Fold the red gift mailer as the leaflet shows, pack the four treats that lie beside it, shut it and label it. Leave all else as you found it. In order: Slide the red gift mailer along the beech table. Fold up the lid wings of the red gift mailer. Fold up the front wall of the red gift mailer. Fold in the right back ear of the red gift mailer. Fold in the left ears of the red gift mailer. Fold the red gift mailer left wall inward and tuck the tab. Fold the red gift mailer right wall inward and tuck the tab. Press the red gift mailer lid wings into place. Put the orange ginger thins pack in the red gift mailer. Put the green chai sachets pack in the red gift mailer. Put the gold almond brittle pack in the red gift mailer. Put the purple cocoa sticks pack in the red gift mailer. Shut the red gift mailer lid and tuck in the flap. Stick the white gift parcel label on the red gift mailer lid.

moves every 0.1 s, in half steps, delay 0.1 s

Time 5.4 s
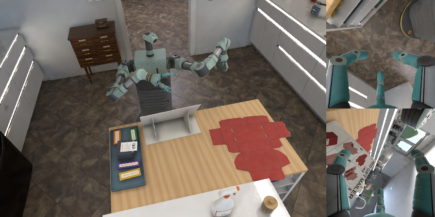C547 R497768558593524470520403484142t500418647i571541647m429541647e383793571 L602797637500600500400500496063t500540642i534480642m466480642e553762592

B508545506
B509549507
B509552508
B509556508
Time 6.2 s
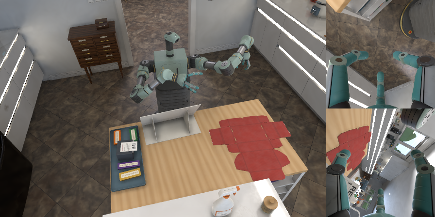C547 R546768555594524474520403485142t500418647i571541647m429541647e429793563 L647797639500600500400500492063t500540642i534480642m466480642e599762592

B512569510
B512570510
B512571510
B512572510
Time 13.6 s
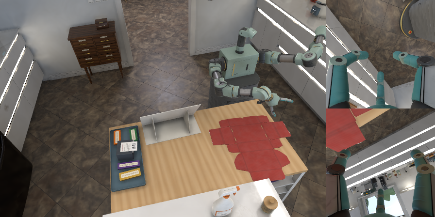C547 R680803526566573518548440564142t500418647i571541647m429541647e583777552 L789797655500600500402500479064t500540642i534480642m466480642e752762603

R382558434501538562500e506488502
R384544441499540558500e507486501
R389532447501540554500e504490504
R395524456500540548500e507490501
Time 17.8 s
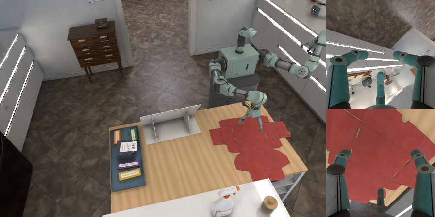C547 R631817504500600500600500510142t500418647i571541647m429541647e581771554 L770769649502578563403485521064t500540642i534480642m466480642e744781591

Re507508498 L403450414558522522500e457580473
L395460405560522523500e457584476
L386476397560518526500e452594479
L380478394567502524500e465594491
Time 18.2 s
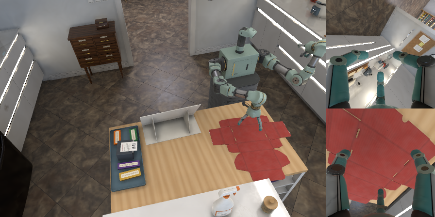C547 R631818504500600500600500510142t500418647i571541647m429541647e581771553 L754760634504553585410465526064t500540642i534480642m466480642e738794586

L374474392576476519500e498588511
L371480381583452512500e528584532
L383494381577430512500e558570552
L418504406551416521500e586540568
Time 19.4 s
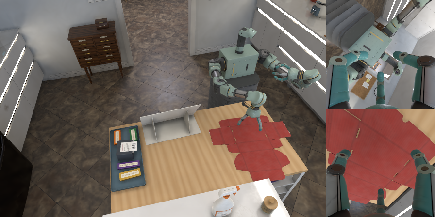C547 R630818504500600500600500510142t500418647i571541647m429541647e581772553 L686775582422529556437464431064t500540642i534480642m466480642e749809596

L445558433549436396500
L460560433543430402500e492416488
L478562435538426408500e493418493
L495560437531424413500e494422498
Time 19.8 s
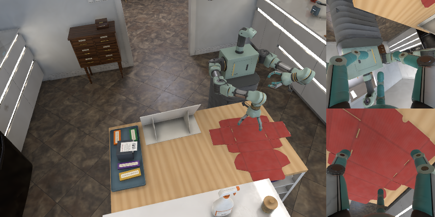C547 R631817504500600500600500510142t500418647i571541647m429541647e581772553 L677786570431560542462519410064t500540642i534480642m466480642e747796592

L509556439526424419500e490426496
L522546439518424425500e489428498
L532542443513424431500e492432503
L541538448509426436500
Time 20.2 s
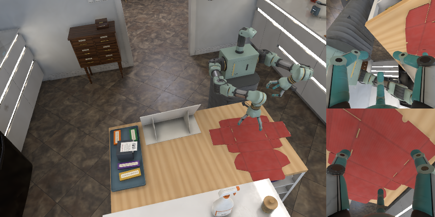C547 R631817504500600500600500510142t500418647i571541647m429541647e581771553 L679797558450582526517539410064t500540642i534480642m466480642e746783592

L548528452505428443500
L550522456501432448500e489448504
L551514460499438453500e489454504
L553510464496442459500e490454505
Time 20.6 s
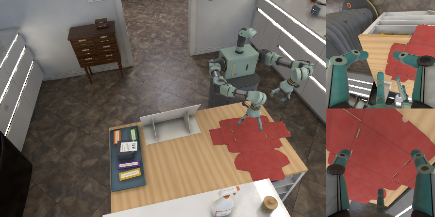C547 R630817504500600500600500510142t500418647i571541647m429541647e581772553 L688803549471595513563529428064t500540642i534480642m466480642e745774593

L552504468495448463500e490462505
L548502473494454468500e490466505
L543498479493460472500e490474502
L536496484493468478500e492478503
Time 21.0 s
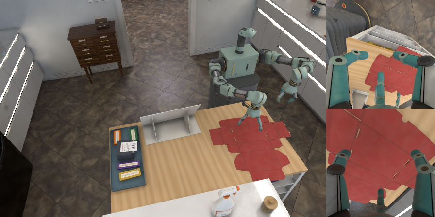C547 R631817504500600500600500510142t500418647i571541647m429541647e581772553 L697804544489599505586512450064t500540642i534480642m466480642e744767594

L529496488493474483500e493482502
L521496492495480488500
L515496495497488492500
L507496498497494495500
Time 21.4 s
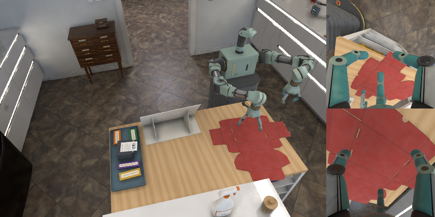C547 R630817504500600500600500510142t500418647i571541647m429541647e581772553 L702804541498600501593502463064t500540642i534480642m466480642e744764595

hold
hold
L499498504500500500500
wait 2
L499498501
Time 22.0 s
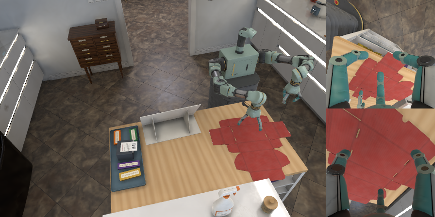C547 R630817504500600500600500510142t500418647i571541647m429541647e581772553 L703804541500600500593500465064t500540642i534480642m466480642e743763596

R499500504
R500528503500502500500
R503564503
R506596502
R506606502500502500500
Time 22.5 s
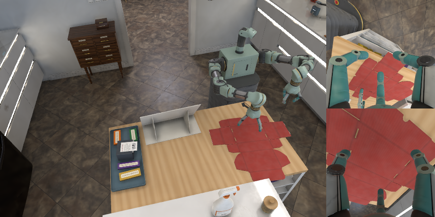C547 R631821504500600500600500509142t500418647i571541647m429541647e581774553 L703804541500600500593500464064t500540642i534480642m466480642e743763596

R504592501
R503570503
R500546503
R499530504
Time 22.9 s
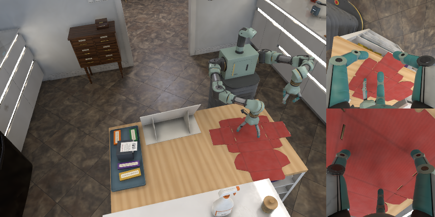C547 R632837504500600500600500508142t500418647i571541647m429541647e580785552 L703804540500600500593500464064t500540642i534480642m466480642e743763596

R499516504
hold
hold
R502504515
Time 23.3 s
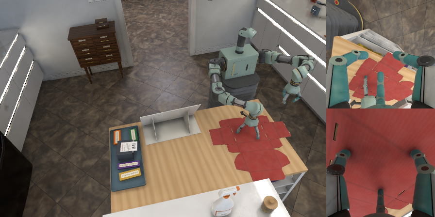C547 R632841504500600500600500508142t500418646i571541647m429541647e579787551 L703804541500600500593500464064t500540642i534480642m466480642e743763596

R508504531
R513504552500498500500
R519504570
R521504579500496500500
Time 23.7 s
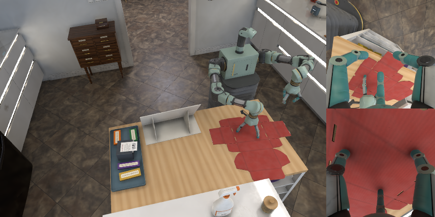C547 R633841507500600500600500508142t500417646i570541647m428541646e577788552 L703804540500600500593500464064t500540642i534480642m466480642e743763595

R524504585t500502501i501500500
R524504585m502500501
R522504586501498501500
R522504586
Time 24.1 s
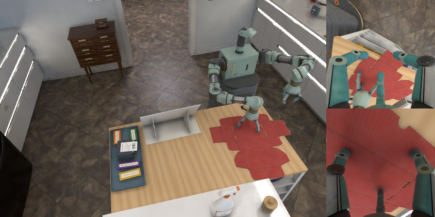C547 R636841520500600500600500510142t500417646i571541647m428541646e574789552 L703804541500600500593500464064t500540642i534480642m466480642e743763595

R524504585501496501500
R520504574t500503501
R517504563
R513502552
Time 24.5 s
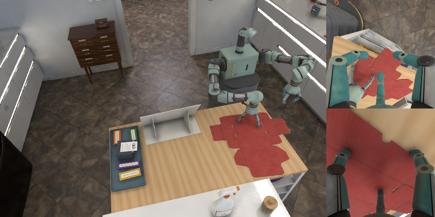C547 R640841533500600500599500512142t500417646i571541647m427541646e573791552 L703804541500600500593500464064t500540642i534480642m466480642e743763595

R510502543m504499501
R506502532
hold
Rm504500501
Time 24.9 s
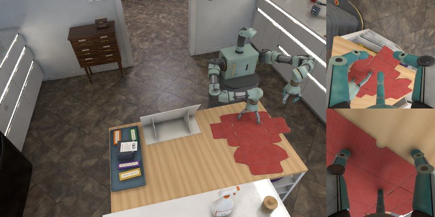C547 R642841539499600499599501512142t500418647i571541647m428541646e574791552 L703804541500600500593500464064t500540642i534480642m466480642e743763595

hold
hold
R499482501501498499500t500506500i496498500m506497501 L493508475493500502500
R491462492t500513500i489494500m512493501 L484518446486502501500
R466452462496492499500 L478526422480502501500
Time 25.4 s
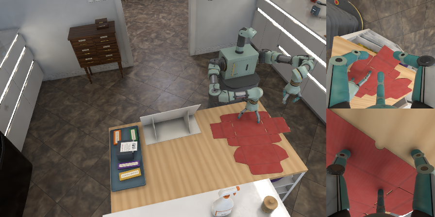C547 R642841540499600500599501512142t500419647i570541647m430541646e574791552 L703804540500600499593500464064t500540642i534480642m466480642e743763595

R439452430492486501500t500509500i491495500m509494500 L476528415477504501500
R418460409487482502500t500506500i491495500m509495500 L475528414477504501500
R410464399487480502500t500505500i491494500m509495500 L475528414476504503500
R410466397486480504500t500505500i491494500m508495500 L475528414476502503500
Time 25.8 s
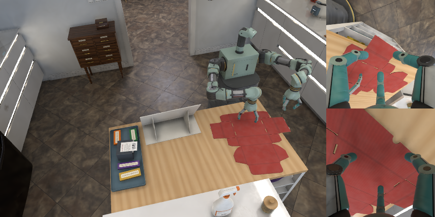C547 R635834531500600496598501519116t500433647i558534647m443533647e568785553 L699809526499599488593497463064t500540642i534480642m466480642e738768590

R408466395486478504500t500506500i497498500m503498500 L476528415476502503500
R410468394485478502500t500507500i497498500m503498500 L478528414477502501500
R408472395485478502500t500503501i492496500m508496500 L479528415477504501500
R408476395485480502500t500515500i475486497m524486497 L476528415477504501500
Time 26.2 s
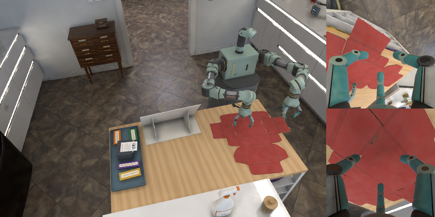C547 R620829513499599489595504530101t500440647i551529647m450529647e560779556 L695814511497597476592493462064t500540642i534480642m466480642e731774585

R408482395485480502500t500502500i500500499m499500500 L476528415476504503500
R408484395485480502500t500500499m493504500 L476528415476504503500
R410486394485478502500 L479532418476502503500
R410486394483478504500 L483540429479502503500
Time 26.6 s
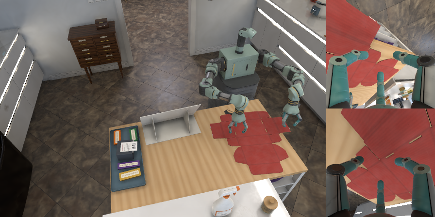C547 R604826494500598481591508541085t500446647i543525646m457525647e556778557 L691819495495593464592490461064t500540642i534480642m466480642e722779580

R413494399483480504500 L487550443483502501500
R430520419486484504500 L492560466
R453548445490488502500 L496562483
R477548472i500500501 L500546497497500500500
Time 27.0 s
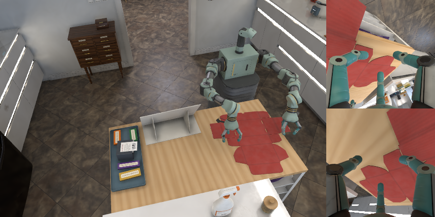C547 R590825477502596473585513551095t500444647i548528646m452528647e559779556 L688827484494589456591487461064t500540642i534480642m466480642e714785577

hold
R500506500
hold
L502498507
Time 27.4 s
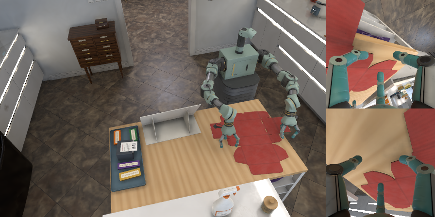C547 R587832473502596471584514553095t500444647i548528647m452528647e559783556 L688833483494589455591487461064t500540642i534480642m466480642e714789577

hold
hold
hold
hold
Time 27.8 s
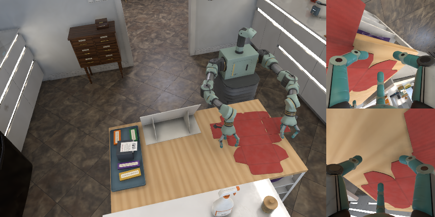C547 R586832473502596471584514553095t500444647i548528647m452528647e559783556 L688833483494589455591487461064t500540642i534480642m466480642e714789577

hold
R505494507 L505496507
hold
L505496507
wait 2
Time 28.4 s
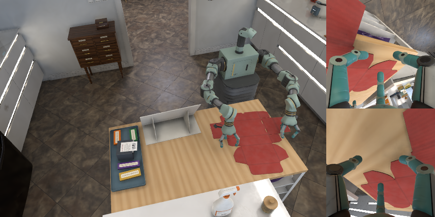C547 R587832473502596471584514553095t500444647i548528647m452528647e559783556 L688833483494589455591487461064t500540642i534480642m466480642e715789577

hold
R502510504 L502510504
R503522505 L502522504
R505530510 L499530507
R507526514 L498528511
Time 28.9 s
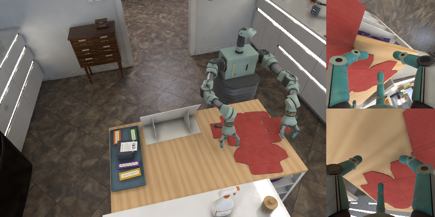C547 R587833473502596471584514553095t500444647i548528647m452528647e559784556 L689834483494589455591486461064t500540642i534480642m466480642e715790577

R511518523 L493516520
R516506533 L492508530
R519500536 L495500539
R518498537 L505498542
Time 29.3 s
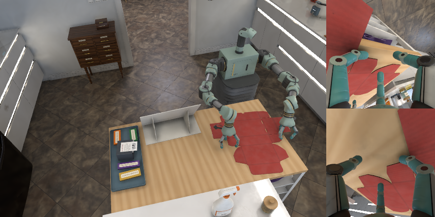C547 R588837476502596471584514553095t500444647i548527647m452528647e556786557 L687838485494589455591486461064t500540642i534480642m466480642e718793578

R519498538500498500500 L512498550499498501500
R523498544500496500500i502502500 L518498558499496501500
R524498551500494500500 L523498568i502499500e566518528
R526498555500494500500i503504499e481508507 L524498572501494501500
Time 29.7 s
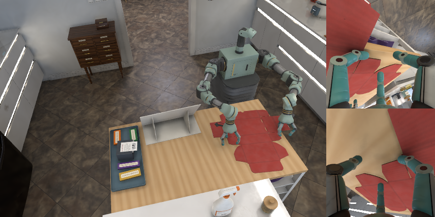C547 R591837482502596471583514553093t500444647i546525647m452528647e551786558 L689838493494588454591486462063t500540642i533481642m466480642e727794581

R528498556500494500500i504505499e483508507 L523498574i503499500
R526500555e483512507 L524500572500494500500
R525498554500496500500i505504500 L523498568
R523498550500496500500 L522498562500496500500i504498501
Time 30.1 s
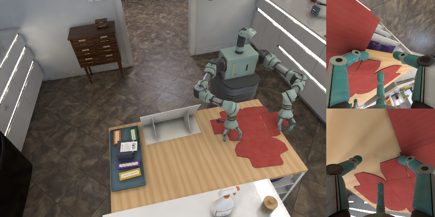C547 R596837490503596471581515556094t500444647i546527646m452528647e547787560 L692838504495588454593487465062t500540642i532481641m466480642e739797587

R521500543500496500500 L518500556501496501500i503499501
R515498534i504502500 L516498546
R507488517 L514488526
R499474499500498500500 L513474503
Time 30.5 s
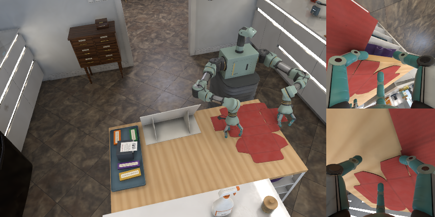C547 R599837497503596471580515558095t500444647i548528646m452528647e544787561 L696838514496588454593487467064t500540642i534480641m466480642e746797592

R498456487 L509456490
R500440484i498499500 L506440484i499500500
R505422486i497498500 L499422486
R509414487 L496414486i499501500
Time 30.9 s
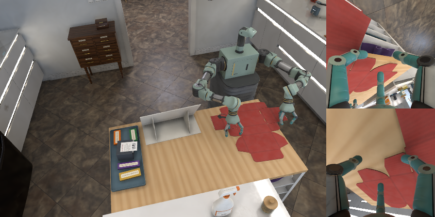C547 R599832496504596471580515559098t500444647i552530646m452528647e545784561 L697833513496589454594487467065t500540642i536479642m466480642e746793592

R509432492 L495430490
R507460498
hold
hold
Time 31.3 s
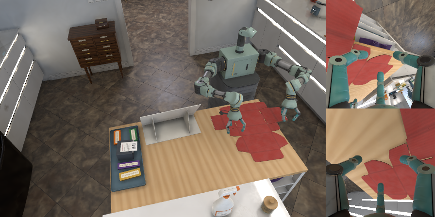C547 R600821494504596471580515559096t500444647i549529646m452528647e549777560 L697822511496589454594487467064t500540642i535480642m466480642e744786590

hold
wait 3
R499498501 L501498501
L500498500
hold
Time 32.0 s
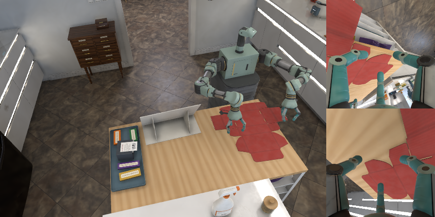C547 R600820494504596471580515559096t500444647i549529646m452528647e549777560 L697821511496589454594487467064t500540642i535480642m466480642e744786590

R499498501
hold
hold
hold
R505502488501510493500t500507500i492495500m507496500 L474506485499514492500
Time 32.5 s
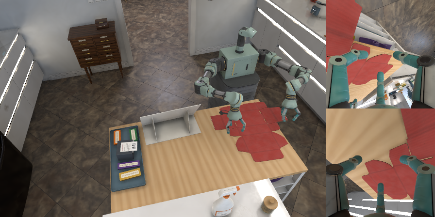C547 R600821494504596471580515559096t500444647i549529646m452528647e549777560 L697821511496589454594487467064t500540642i535480642m466480642e744786590

R511508475505520486500t500511500i489493500m510494500 L444514467499528486500
R513514464506526478500i489493499m510494499 L419520450499540480500
R512516460507528477500t500511494i490494493m510494493 L412522446499544480500
R512516460504530477500t500511490i491495491m509495490 L412520446497544482500
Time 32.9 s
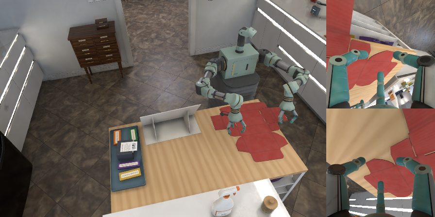C547 R601822491507596473585508552076t500454647i540523646m460523647e551779559 L690824506496589455588482456064t500540642i535480642m466480642e737785586

R516514461504530477500t500509497i490494496m509495498 L413520447497544482500
R515514462504530477500t500500501i498499497m501499497 L413520447497544482500
R516514461504528477500t500501498i500500499m500500499 L414524446499544480500
R513516461504530477500t500507497i491495495m510494494 L417530448497542482500
